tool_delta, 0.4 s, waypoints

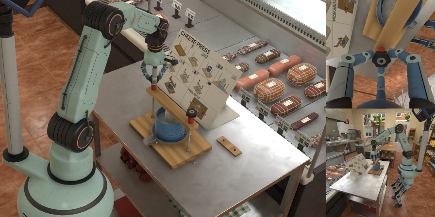R 13 1151 1544, 0 100 2, -85 1 -53, 36, tips 0 -25 146, 24 14 146, -21 14 146. Base. Camera 1388, 3 65 76, 100 -4 0

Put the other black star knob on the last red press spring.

R498496498500500500485t500519491i475486487m524483486 B500500500
